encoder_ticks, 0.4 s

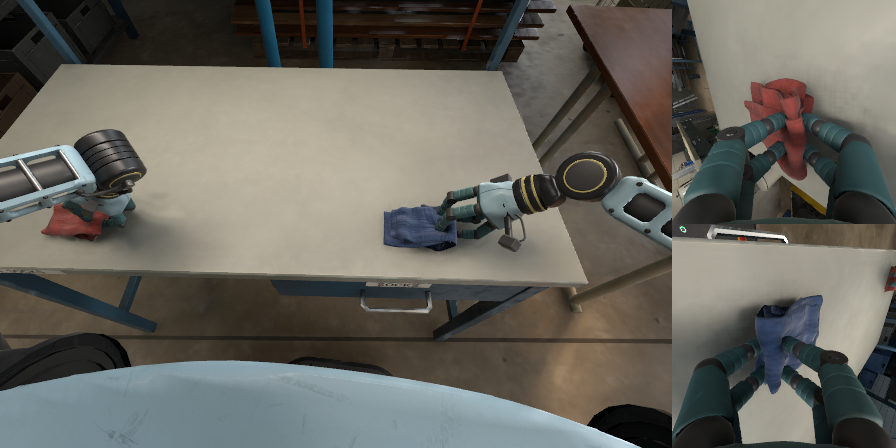R joints 51 68 -69 109 108 -54 -61, 433 -165 853, 5 67 -74, 6 74 67, 13, tips 18 -25 130, 19 4 131, -19 2 130, -19 -24 130. L joints 57 84 -81 116 -138 96 -51, 373 517 853, 0 67 -74, 1 -74 -67, 11, tips 18 22 130, 19 -5 129, -19 -4 131, -19 24 130. Torso joints 663. Base. Head 7 60. Camera 117 7 1347, 49 6 -87, 12 -99 0
2626,2826,1264,3290,3280,1439,1355,13,18,-25,130,19,4,131,-19,2,130,-19,-24,130,2702,3001,1124,3364,478,3142,1465,11,18,22,130,19,-5,129,-19,-4,131,-19,24,130,663,0,0,2048,2126,2732

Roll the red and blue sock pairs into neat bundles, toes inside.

2685,2812,1251,3324,3178,1365,1479,63,18,-37,131,19,41,131,-19,40,131,-19,-40,131,2724,3047,1156,3367,586,3091,1407,63,18,37,131,19,-40,130,-19,-43,130,-19,37,131,663,0,0,2048,2126,2732
